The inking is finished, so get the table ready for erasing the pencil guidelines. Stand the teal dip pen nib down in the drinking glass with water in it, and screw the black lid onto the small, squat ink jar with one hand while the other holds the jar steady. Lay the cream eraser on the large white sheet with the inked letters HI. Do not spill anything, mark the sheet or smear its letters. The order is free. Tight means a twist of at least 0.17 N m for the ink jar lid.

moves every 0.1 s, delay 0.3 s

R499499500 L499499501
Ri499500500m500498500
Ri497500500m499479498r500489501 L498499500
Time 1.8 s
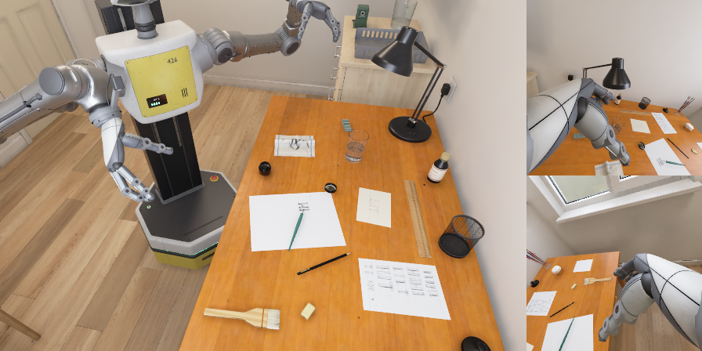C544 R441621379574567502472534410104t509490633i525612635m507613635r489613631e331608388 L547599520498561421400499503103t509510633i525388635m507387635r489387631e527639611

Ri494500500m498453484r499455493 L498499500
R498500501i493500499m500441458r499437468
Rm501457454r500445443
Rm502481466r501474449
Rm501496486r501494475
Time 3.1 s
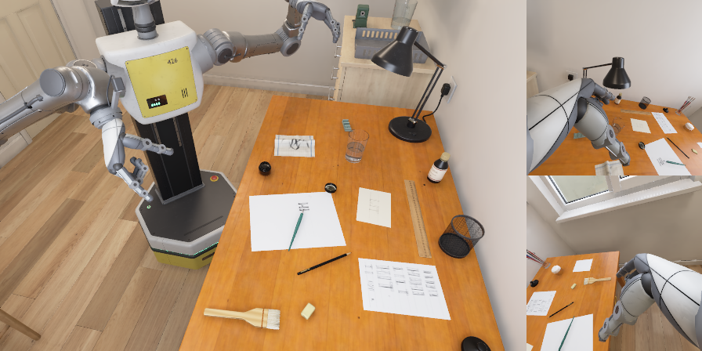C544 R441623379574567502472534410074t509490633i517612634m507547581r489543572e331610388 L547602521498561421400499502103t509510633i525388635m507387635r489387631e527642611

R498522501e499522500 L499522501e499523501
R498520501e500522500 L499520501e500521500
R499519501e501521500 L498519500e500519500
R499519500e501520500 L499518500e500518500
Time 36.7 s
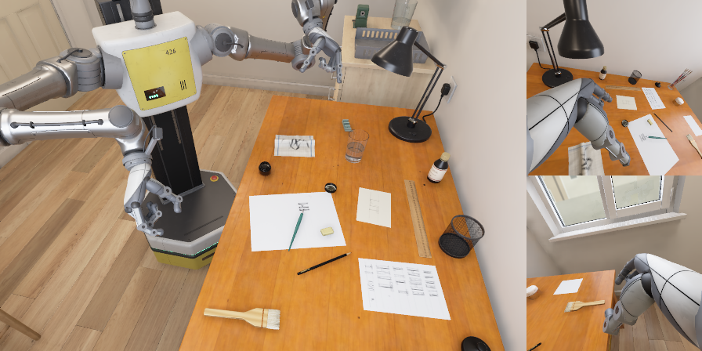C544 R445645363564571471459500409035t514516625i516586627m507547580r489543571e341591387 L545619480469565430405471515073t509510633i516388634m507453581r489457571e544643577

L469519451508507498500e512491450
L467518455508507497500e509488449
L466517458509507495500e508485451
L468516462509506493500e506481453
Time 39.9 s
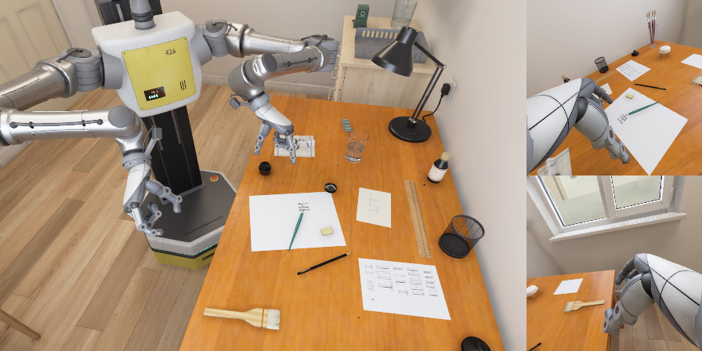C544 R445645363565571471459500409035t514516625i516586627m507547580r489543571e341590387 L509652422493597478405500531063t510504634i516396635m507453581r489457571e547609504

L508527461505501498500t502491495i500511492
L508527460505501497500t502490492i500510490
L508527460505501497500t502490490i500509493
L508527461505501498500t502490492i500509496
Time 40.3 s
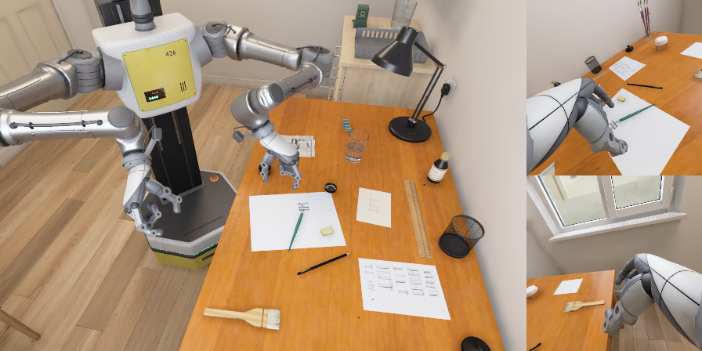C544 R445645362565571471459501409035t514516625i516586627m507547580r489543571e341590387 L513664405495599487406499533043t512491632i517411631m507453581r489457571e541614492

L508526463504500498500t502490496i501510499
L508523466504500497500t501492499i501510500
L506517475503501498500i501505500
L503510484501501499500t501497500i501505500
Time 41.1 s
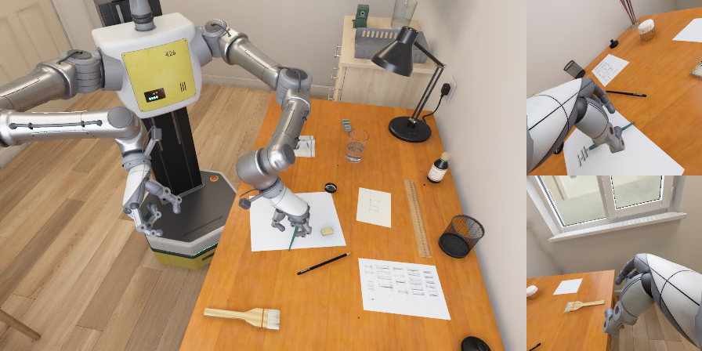C544 R445645362565571471459501409035t514516625i516586627m507547580r489543571e341590387 L519682379499600501406499535015t516473622i518430624m507453580r489457571e523620471

L500500502t500498499i500502499
L501509503t500499500i500500499
L502518503t500499500
L502522503500500499500
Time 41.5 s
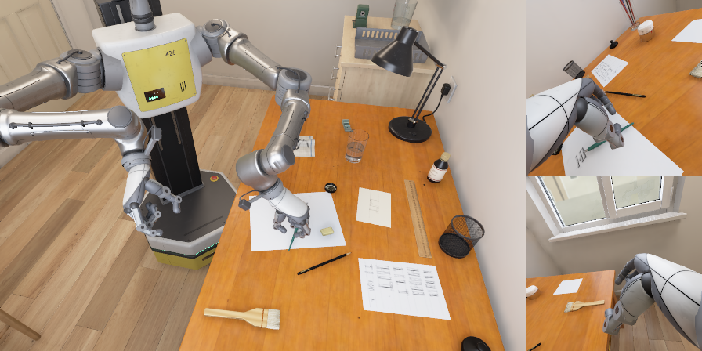C544 R445645362565571471459501409035t514516625i516586627m507547580r489543571e341590387 L519682379500600500406500535009t517468622i518432624m507453580r489457571e523620471

L501522503e496517502
L500517503499500500500t500499500
L500512502
L500510502
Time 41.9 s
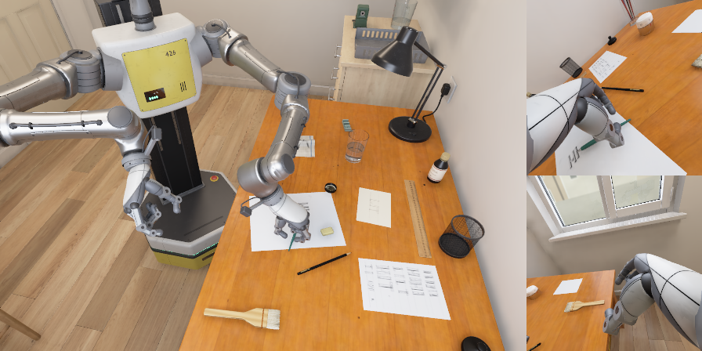C544 R445645362565571471459501409035t514516625i516586627m507547580r489543571e341590387 L519691380500600500406500535008t517467622i518432623m507453580r489457571e522626472

L500509501
hold
hold
L500499502
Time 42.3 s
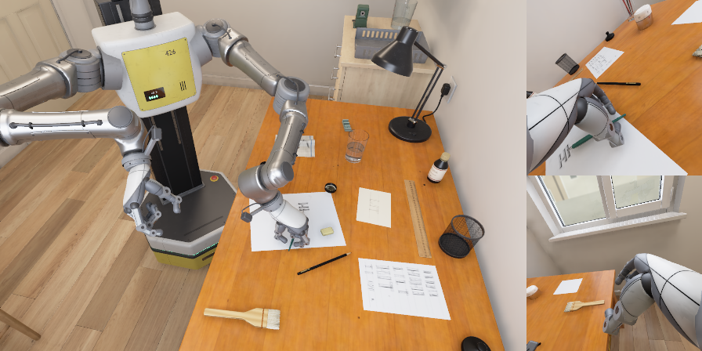C544 R445645362565571471459501409035t514516625i516586627m507547580r489543571e341590387 L519697380500600500406500535008t517466622i518432623m507453580r489457571e521629472

hold
hold
hold
hold
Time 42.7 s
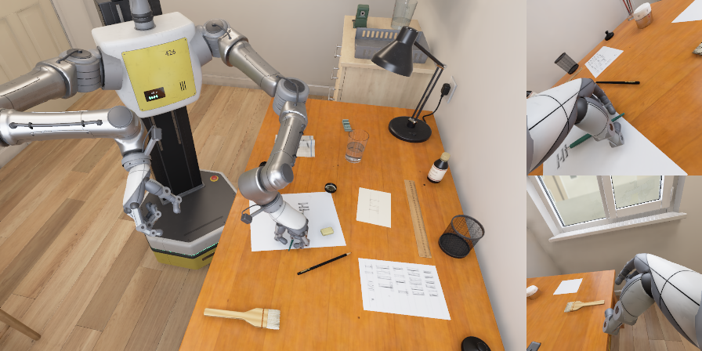C544 R445645362565571471459501409035t514516625i516586627m507547580r489543571e341590387 L519697380500600500406500535008t517466622i518432623m507453580r489457571e522629472

L500500501
hold
hold
Li500500501
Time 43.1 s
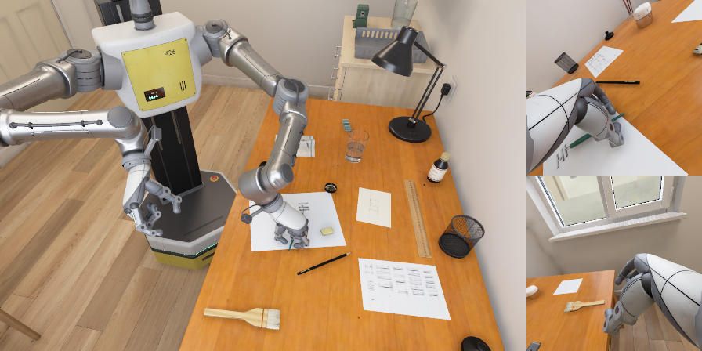C544 R445645362565571471459501409035t514516625i516586627m507547580r489543571e341590387 L519697380500600500406500535008t517466622i518432623m507453580r489457571e521629472

hold
Li500501501
L500500501
L500501501
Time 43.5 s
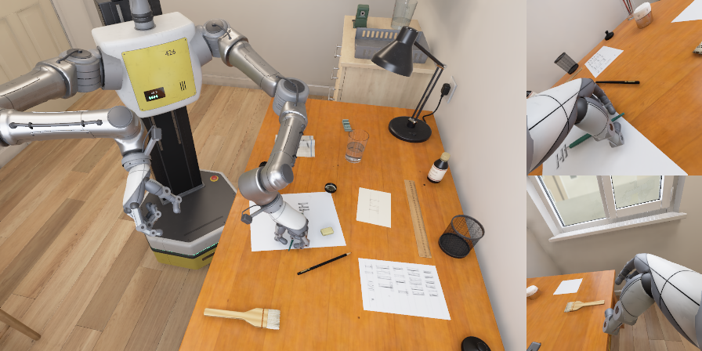C544 R445645362565571471459501409035t514516625i516586627m507547580r489543571e341590387 L519697380500600500406500535007t517466622i518432624m507453580r489457571e521629472

hold
hold
L500500501
L500499502t500498500i500502500
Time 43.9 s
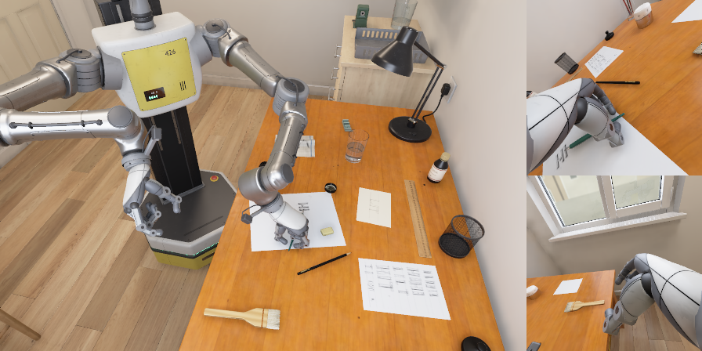C544 R445645362565571471459501409035t514516625i516586627m507547580r489543571e341590387 L519697380500600499406501535007t517466622i518432624m507453580r489457571e521629472

Lt501495500i501505500
L500499501
R500498502 Lt501495500i501505500
Lt501495500i500505500
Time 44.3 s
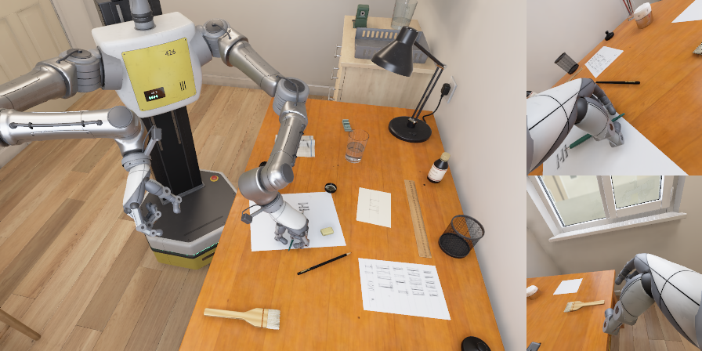C544 R445645362565571471459501409035t514516625i516586627m507547580r489543571e341590387 L519697380500600499406501535006t517466622i518433624m507453580r489457571e522629472

Lt501495500i500505500
Lt501495500i500505500
Lt501495500i501505500
Lt500499499i500502499
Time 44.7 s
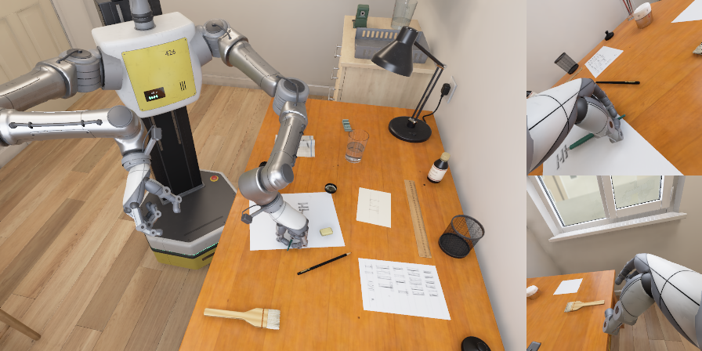C544 R445645362565571471459501409035t514516625i516586627m507547580r489543571e341590387 L519697380500600500406500535000t518458622i519440624m507453580r489457571e521629472

Lt501496499i501505498m500500498r500499498
Lt501495498m500500496r500500497
L500496502r500500497
L500494502m500500497r500500497
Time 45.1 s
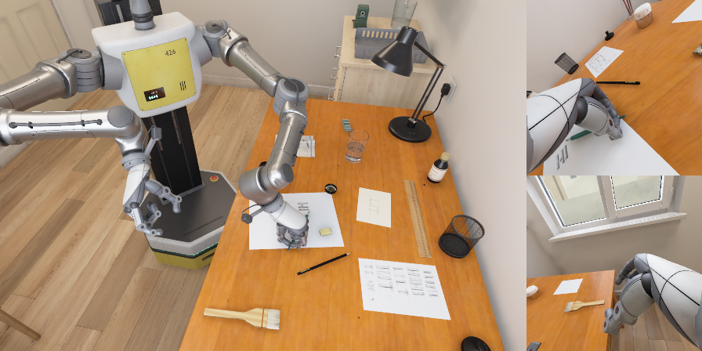C544 R445645362565571471459501409035t514516625i516586627m507547580r489543571e341590387 L519697380500600500406500535000t518457622i520442624m507453580r489457571e521629472

L500493501m500500497r500499497
L500492501
L500489501
L500485501m500499498r500499499
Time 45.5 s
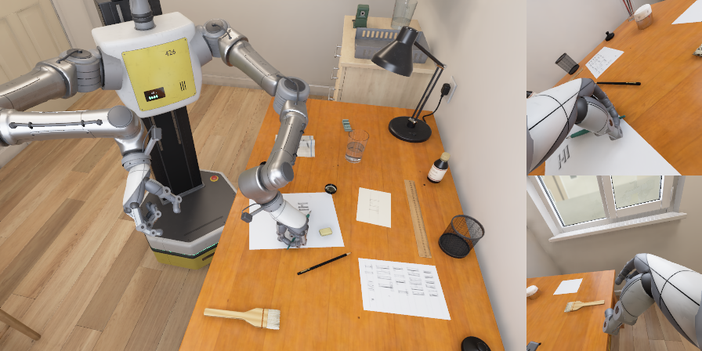C544 R445645362565571471459501409035t514516625i516586627m507547580r489543571e341590387 L519695380500600499406500535000t518457623i520442625m507453576r489456567e522628472

L500479501
L500475502
L500478502
L500483501
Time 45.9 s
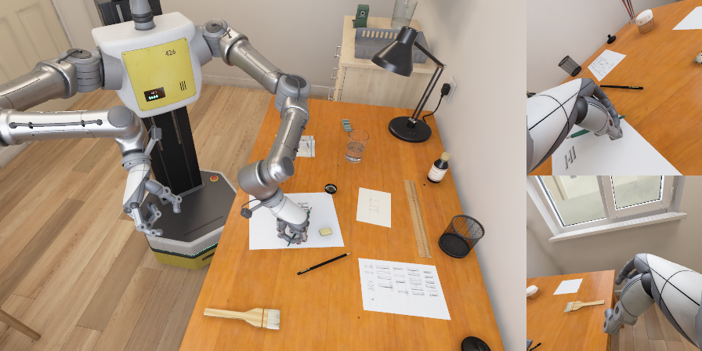C544 R445645362565571471459501409035t514516625i516586627m507547580r489543571e341590387 L519689380500600499406500535000t518457623i520442625m507452573r489455565e523624472

L500491501
hold
hold
hold
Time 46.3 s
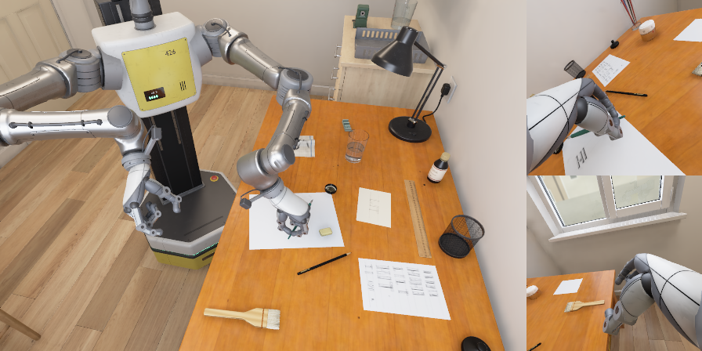C544 R445645362565571471459501409035t514516625i516586627m507547580r489543571e341590387 L519682380500600499406500535000t518457623i520442625m507452573r489455565e524621472

L504492507498499500500
L508484514495498501500
L514475521492497502500
L519468527490497503500e530493534
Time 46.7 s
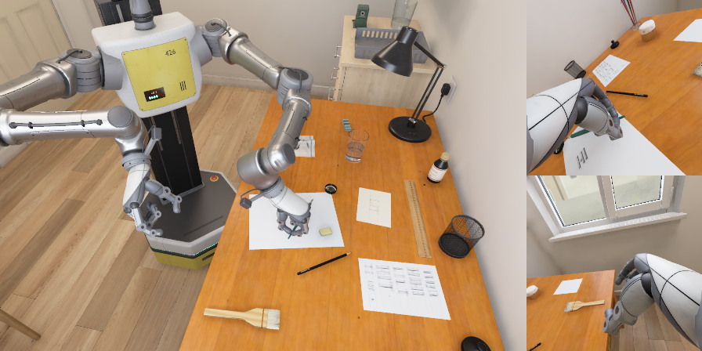C544 R445645362565571471459501409035t514516625i516586627m507547580r489543571e341590387 L520681381500600498406501534000t518457623i520442625m507452573r489455565e525620473

L521464530489496504500e530493538
L521463531489495504500
L521463531489496504500
L522463531489496503500
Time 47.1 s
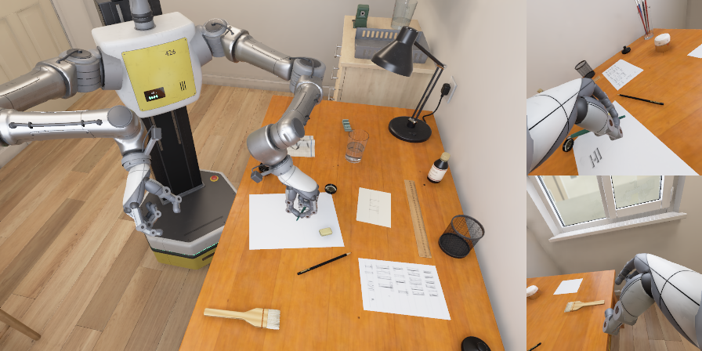C544 R445645363565571471459501409035t514516625i516586627m507547580r489543571e341590387 L527668391497599484404502529000t518457623i520442625m507452573r489455565e538616488

L523464533488495503500
L523467534487495504500
L524470536487495505500
L526473537486495505500
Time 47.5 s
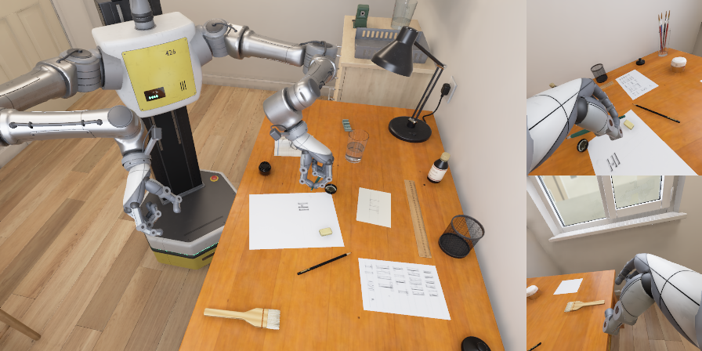C544 R445645363565571471459501409035t514516625i516586627m507547580r489543571e341590387 L537652404494594466403502522000t518457623i520442625m507452573r489455565e549610507

L527477539485495504500
L527481540485494504500
L528485541485494504500
L528489541485494504500
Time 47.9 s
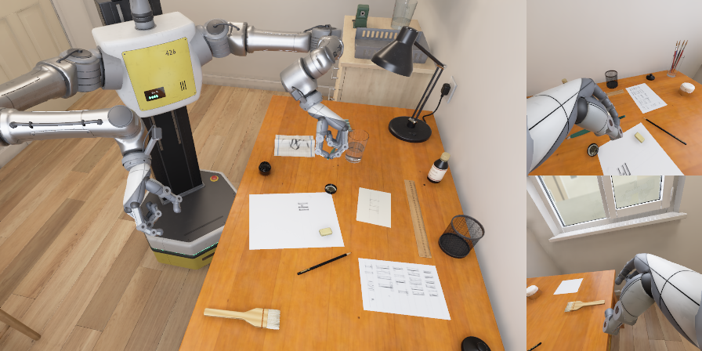C544 R445645363565571471459501409035t514516625i516586627m507547580r489543571e341590387 L548640419492584446401499514000t518457623i520442625m507452573r489455565e555607532

L527493540484494505500
L527496540484494505500
L527498540484494504500
L528498540484494504500
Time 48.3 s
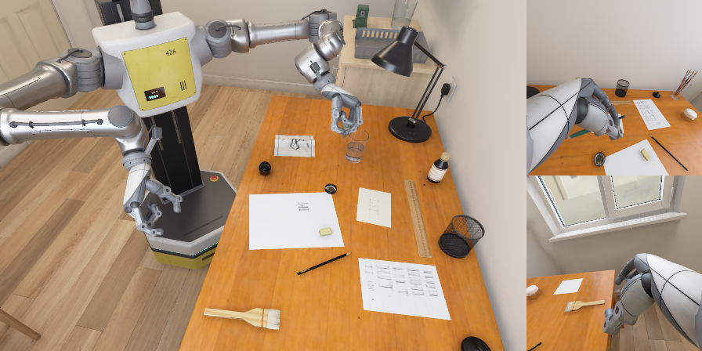C544 R445645363565571471459501409035t514516625i516586627m507547580r489543571e341590387 L561634436493568427400495505000t518456623i520442625m507452573r489455565e554603560

L527499540484494504500
L527499539484494504500
L525499537485495504500
L522498534486495504500
